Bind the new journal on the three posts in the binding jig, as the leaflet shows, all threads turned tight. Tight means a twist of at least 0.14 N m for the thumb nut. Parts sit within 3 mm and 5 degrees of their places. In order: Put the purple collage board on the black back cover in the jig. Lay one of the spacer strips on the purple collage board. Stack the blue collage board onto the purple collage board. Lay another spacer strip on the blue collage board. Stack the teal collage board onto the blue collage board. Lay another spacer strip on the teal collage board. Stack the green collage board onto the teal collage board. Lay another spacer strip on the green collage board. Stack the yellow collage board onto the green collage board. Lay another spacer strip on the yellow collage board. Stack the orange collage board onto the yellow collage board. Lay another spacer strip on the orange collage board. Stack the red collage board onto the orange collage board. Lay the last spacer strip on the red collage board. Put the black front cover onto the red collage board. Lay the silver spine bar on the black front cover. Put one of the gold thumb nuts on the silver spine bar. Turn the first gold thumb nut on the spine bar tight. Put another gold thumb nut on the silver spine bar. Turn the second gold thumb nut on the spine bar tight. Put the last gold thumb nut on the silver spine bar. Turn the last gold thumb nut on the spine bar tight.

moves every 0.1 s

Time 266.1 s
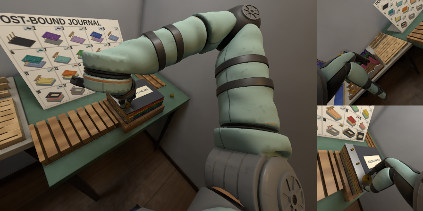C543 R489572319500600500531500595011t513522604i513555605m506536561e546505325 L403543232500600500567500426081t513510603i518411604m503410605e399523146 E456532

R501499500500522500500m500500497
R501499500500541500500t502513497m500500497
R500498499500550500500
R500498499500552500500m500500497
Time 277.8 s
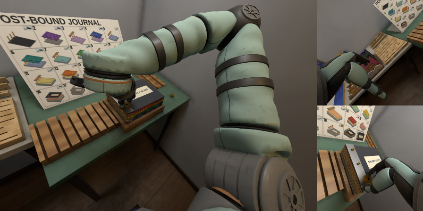C543 R488572319500600500530500596013t513521604i513559605m505536562e546505325 L403543232500600500567500426081t513510603i518411604m503410605e399523146 E456532

Rt500499500i500496500
Rt500501500i499500500
R502499500500501500500t500506499i500496499m500500499
Rt501511498i501491498m500500498
R501499499500504500500t501513497i502489497m500500497
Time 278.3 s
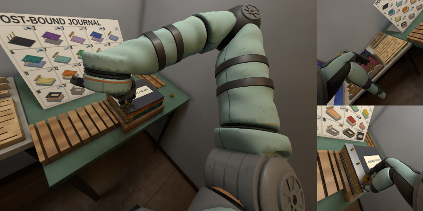C543 R489572319500600500531500595011t513522605i513556605m505536561e546505325 L403543232500600500567500426081t513510603i518411604m503410605e399523146 E456532

R501499500500522500500m500500497
R501499500500541500500t500513497i501488497m500500497
R501499500500549500500t501513496m500500497
R501499500500551500500
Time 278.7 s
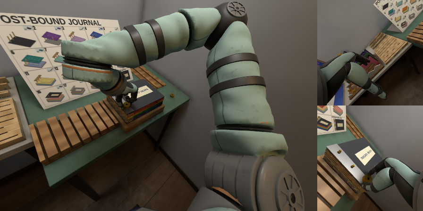C543 R489573319500600500574500568010t511523605i513555605m505536558e538506325 L403543232500600500567500426081t513510603i518411604m503410605e399523146 E456532

R501499499500552500500t503513496m500500497
R502499499500552500500
R501499499500552500500e498525512
R501499499500552500500m500501498
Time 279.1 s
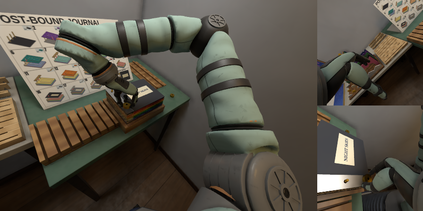C543 R488573319500600500600500494009t513524604i513556605m505536555e535514328 L403543232500600500567500426081t513510603i518411604m503410605e400523146 E456532

R501499500500552500500
R501499500500552500500
R501499500500552500500
R501499500500552500500
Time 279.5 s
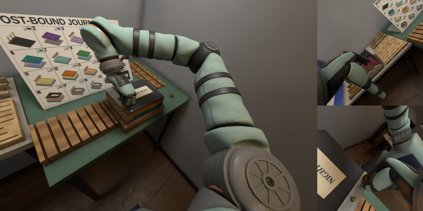C543 R488573319500600500565500424010t513524604i513556605m505537553e543528334 L403544232500600500567500426081t513510603i518411604m503410605e399523145 E456532

R501499499500552500500
R501499499500552500500
R501499500500552501500
R501499500500552501500
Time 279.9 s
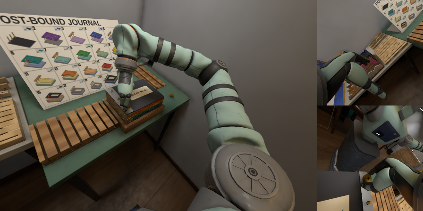C544 R488573319501600500492500400010t513524604i512556605m505537553e558538335 L403544232500600500567500426081t513510603i518411604m503410605e399523145 E456532

R501499499500553500500
R501499500500553500500
R501499500500553501500
R501499499501549501500
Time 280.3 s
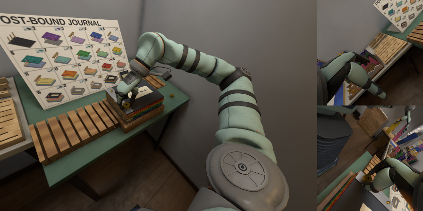C543 R488573319501600499422501437010t513524604i512556605m505537553e576536330 L403544232500600500567500426081t513510603i518411604m503410605e399523146 E456532

R501499499500530501500
Rt501511497m500501499
Rt501509498i502489497
Rt500505499i501493498
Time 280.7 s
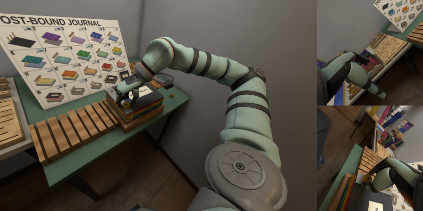C543 R488573319500600499409500460010t513524604i513556605m505538553e581534327 L403544232500600500567500426081t513510603i518411604m503410605e399523146 E456532

Rt501504499i501495499
Rt500502500i500498500
Rt500501500i500501500
Rt500499500i500501500
R501499500501496500500t500499500i500502500
R500498499501478500500t500498500i500502500
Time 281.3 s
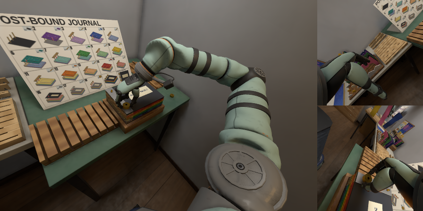C543 R488573319500600500410500457013t512522605i513558606m505538552e581534327 L403544232500600500567500426081t513510603i518411604m503410605e399523146 E456532

R500497499500459500500t500498500i500502500
R500497499500450500500
R500498499500447500500t500498500m500499503
R500498498500447500500m500500505
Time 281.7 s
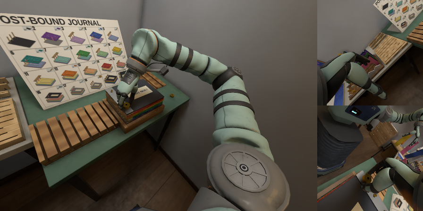C544 R488572319500600500459500409016t512520605i513560606m505538553e567539333 L403544232500600500567500426081t513510603i518411604m503410605e399523146 E456532

R501498498500447500500i500499500m500500505
R501498498500448499500m500500505
R500498498501448499500
R500498498501447500500
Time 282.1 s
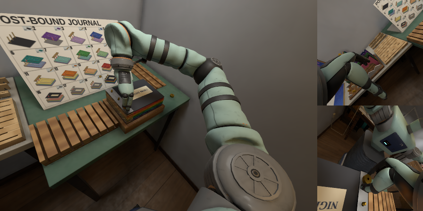C544 R488572319499600499536499407016t512519605i513560606m505537559e549536335 L403544232500600500568500426081t513510603i518411604m503410605e399523146 E456532

R501498499501447500500m500500502
R501498499501448500500
R501498499501448500500e474459485 Le498501503
R501498499502447500500m500500501
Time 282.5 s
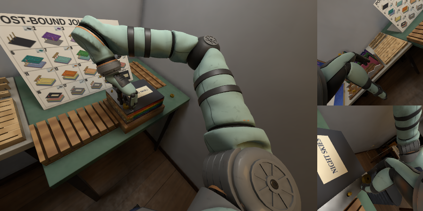C543 R488573319499600499592500461016t512519605i513559606m505537561e537521331 L403544232500600500568500426081t513510603i518411604m503410605e399523146 E456532

R502498499502447500500
R502498500501448500500
R502498500500448500500m500499501
R501499500500448500500
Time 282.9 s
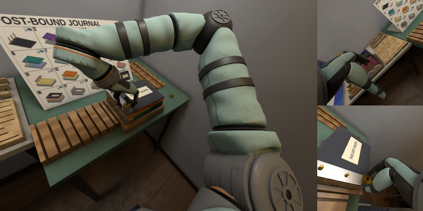C543 R488573319500600499592500539016t512519605i513559606m505537562e535509326 L403544232500600500568500426081t513510603i518411604m503410605e399523146 E456532

R501499500500448500500
R502499500500448500500
R502500499500452501500
R501500499500471501500
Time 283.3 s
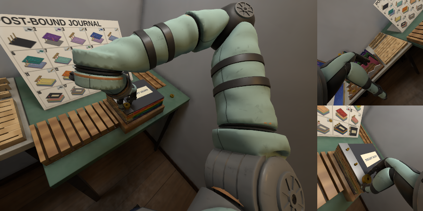C543 R488573319500600500537500593016t512519605i513559606m505536562e544505325 L403544232501600500567500426081t513510603i518411604m503410605e399523146 E456532

R501499500500490500500
R500499500500499500500
hold
Rt501503500i500496500
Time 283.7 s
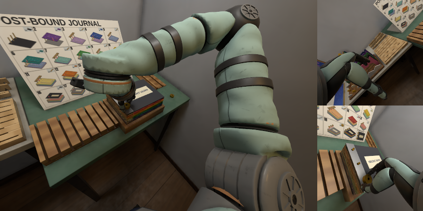C543 R488573319500600500529500596016t512519605i513559606m505536562e546505325 L403544232501600500567500426081t513510603i518411604m503410605e399523146 E456532

Rt500506500i500494500
R502498499500501501500i500494500
Rt500502500i500499500
Rt501504499i501494498
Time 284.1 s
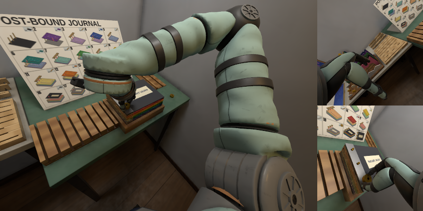C543 R488573319500600500530500595011t513523605i513557606m505536562e546505325 L403544232500600500568500426081t513510603i518411604m503410605e399523146 E456532

Rt501508498i502489497m500500498
Rt501512496i502486495m500500497
Ri502487496
R501499499500504500500t501512496i501486496m500500497
R501499499500522500500m500500497
R501498499500541500500
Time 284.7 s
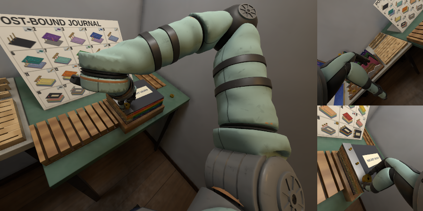C543 R488573319499600500544501590010t513523604i513555605m505536558e543505325 L403544232500600500568500426081t513510603i518411604m503410605e399523146 E456532

R500498499500550500500
R500499499500552500500i502487496m500500497
R501499499500552500500
R501498499500552500500
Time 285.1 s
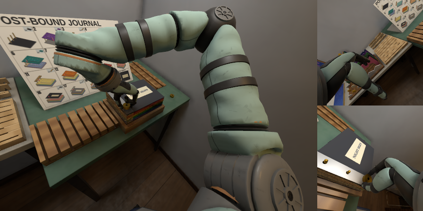C543 R488573319499600500594501533010t512523604i512555605m506536555e534509326 L403544232500600500568500426081t513510603i518411604m503410605e399523146 E456532

R501499499500552500500
R501499500500552500500t501512497m500501499
R501499500499552500500
R501499500499552500500
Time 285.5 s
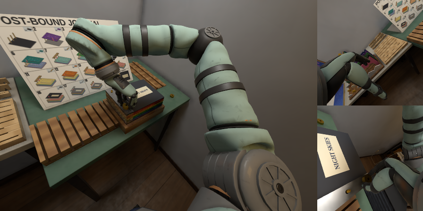C543 R488573319500600500589500455010t512523604i512555605m506537554e537520331 L403544232500600500567500426081t513510603i518411604m503410605e399523146 E456532

R501499500500551500500
R501499500500552500500
R501499500500552500500
R501499500500552501500
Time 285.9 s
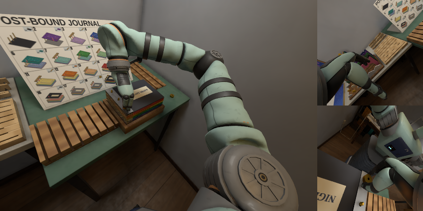C543 R488573319500600500531500405010t512523604i512555605m506537553e550532335 L403544232500600500567500426081t513510603i518411604m503410605e399523146 E456532

R501499500500553501500
R501499500500553501500
R501499500500552501500
R501499500500552501500
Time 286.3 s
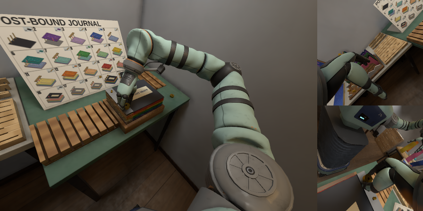C543 R488573319500600500453500412010t512524604i512555605m506537553e568536333 L403544232500600500567500426081t513510603i518411604m503410605e399523146 E456532

R501499500500553501500
R501498500500549501500
R501498500500530501500
hold
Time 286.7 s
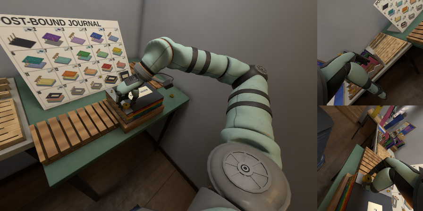C543 R488573319500600499409500459010t512524604i512555605m506537553e581531327 L403544232500600500568500426081t513510603i518411604m503410605e399523146 E456532

hold
hold
Rt501509498i502489497m500500499
Rt500503499i500496499m500500499
Rt500499500i500501500m500500501
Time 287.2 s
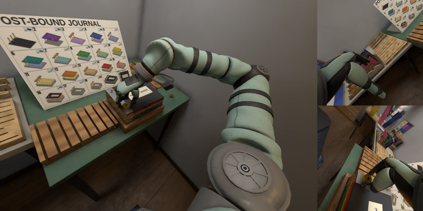C543 R488573319500600500409500459011t513523604i513556605m506537553e581531326 L403544232500600500567500426081t513510603i518411604m503410605e399523146 E456532

R501499500500496500500t500499500i500501500m500500501
R501498500500478500500t500498500i500502500
R501497499501459500500t500498500i500502500e472510513
R500497499501450500500t500497500i500502500
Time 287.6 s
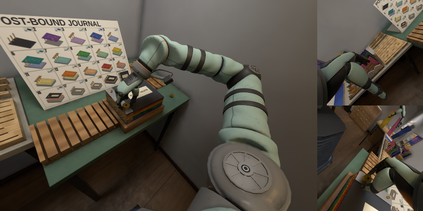C543 R488573320500600500426500432014t513521604i512559606m506537554e576533329 L403544232500600500568500426081t513510603i518411604m503410605e399523146 E456532

R500498499500447500500t500498500
R500498498500447500500
R500498498500448500500m500499504
R501498498501448499500m500499506e455489504
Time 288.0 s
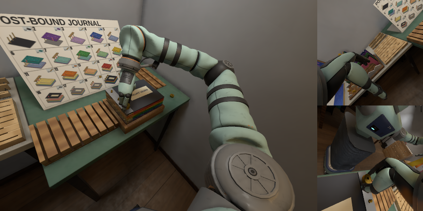C543 R488573319498600499497499400016t513520604i512560606m506537554e558536335 L403544232500600500567500426081t513510603i518411604m503410605e399523146 E456532

R501499498501447499500m500499506
R500498498501447499500m500500505
R500499498502448499500m500500502
R501499499502448500500m500500502
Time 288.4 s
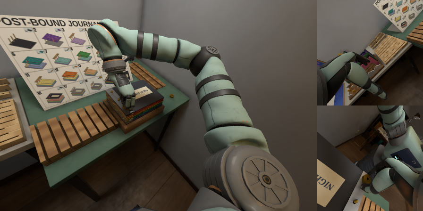C543 R488573319499600499569500428016t513520604i512560606m506536561e542527334 L403544232500600500568500426081t513510603i518411604m503410605e399523146 E456532

R502498499501447500500
R502498499501447500500
R502498500502447500500
R501498500502447500500
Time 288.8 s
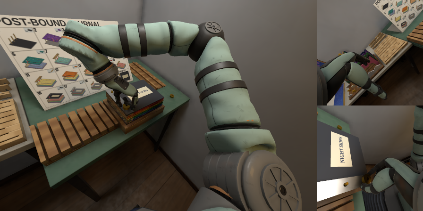C543 R488573319499600499600501500016t513520604i512560606m506536562e534514328 L403544232500600500568500426081t513510603i518411604m503410605e399523146 E456532

R501498500501448500500
R502498500500448500500
R502499500500448500500
R501500500501448500500
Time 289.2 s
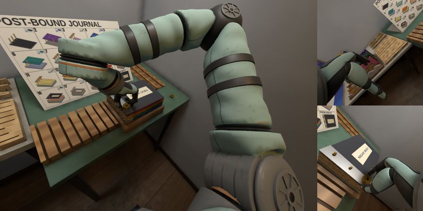C543 R488573319500600500569500572016t513520604i512560606m506536562e538506325 L403544232501600500568500426081t513510603i518411604m503410605e399523146 E456532

R501501500500452500500
R501500499500471500500
R501499499500490501500
hold
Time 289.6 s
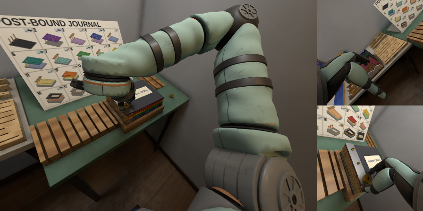C543 R488574319500600500529500596016t513520604i512560606m506536562e545505325 L403544232500600500568500426081t513510603i518411604m503410605e399523146 E456532

hold
R501498500500501500500t500502500i500495499
Rt500504500i500493499
R502498499500501500500t500504500i500494500
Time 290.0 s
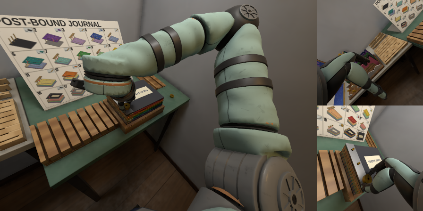C543 R488574319500600500530500596013t513521604i512557605m506536562e545505325 L403544232500600500568500426081t513510603i518411604m503410605e399523146 E456532

Rt500504500i500501500
Rt500503499i501496499
Rt501507498i502491497m500500498
Rt501511497i502487496m500500497
R501498500500504500500
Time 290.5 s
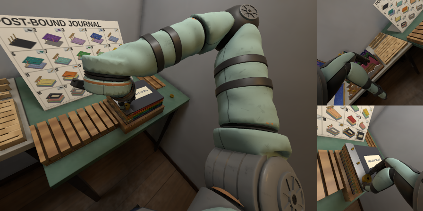C543 R488574319500600500531500595010t513523604i513555605m506536560e545505325 L403544232500600500568500426081t513510603i518411604m503410605e399523146 E456532

R501498500500522500500m500500497
R500499499500541500500m500500497
R500499499500550500500t501511497i501490497
R501498499500552500500m500500497
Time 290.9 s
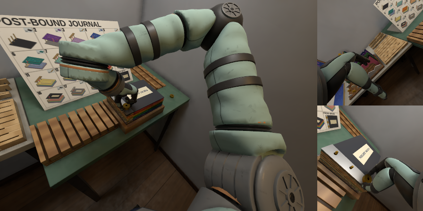C543 R488574319500600500580500559010t512523604i513555605m506536557e537506325 L403544232500600500568500426081t513510603i518411604m503410605e399523146 E456532

R501498499500552500500
R501498499500552500500e493522510
R501498499500552500500m500501498
R501499500500552500500
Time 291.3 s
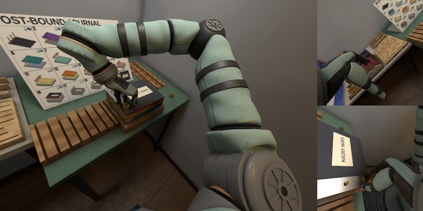C543 R488573319500600500599500484010t512523604i513555605m506537554e535514328 L403544232500600500567500426081t513510603i518411604m503410605e399523146 E456532

R501499500500552500500
R501499500500552500500
R501499500500552500500
R501499500500552500500
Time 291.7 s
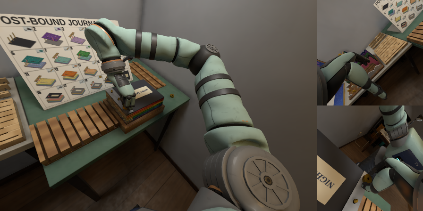C543 R488573319500600501558500418010t512523604i513555605m506537554e543528334 L403544232500600500567500426081t513510603i518411604m503410605e399523146 E456532

R501499500500552501500
R501498500500552501500
R502498500499553501500
R501499500500553501500
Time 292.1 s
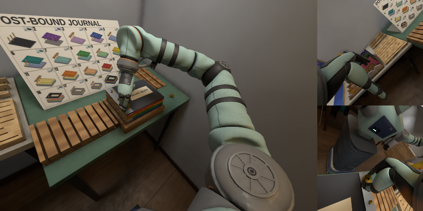C543 R488573319501600500481500402010t512524604i513556605m506537554e559537335 L403544232501600500567500426081t513510603i518411604m503410605e399523146 E456532

R501498500500553501500e543497490
R501498500500552501500t504510498m500501499
R501498500500552501500
R501498499500549502500
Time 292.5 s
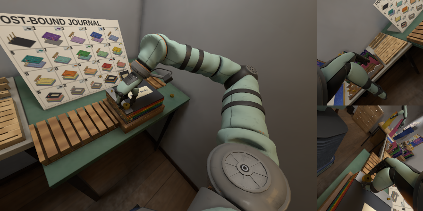C543 R488573319501600500417501444010t514524604i512556605m506538553e576534329 L403544232501600500567500426081t513510603i518411604m503410605e399523146 E456532

R501498499500530502500
hold
R500498499501501501500
Rt501508498i502490498
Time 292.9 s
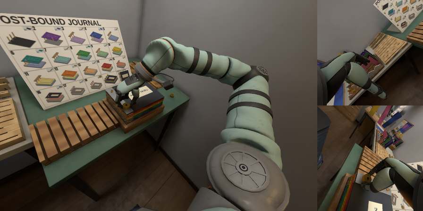C544 R488573319500600500408500460011t514523604i513555605m506538553e581532326 L403544232500600500567500426081t513510603i518411604m503410605e399523146 E456532

R501498499t500504499i501494499
Rt500502499i501497499
Rt500501500i500498500
Rt501500500i500500499
Rt500499500i499501500
R501498499500496500500t501499500i500502500
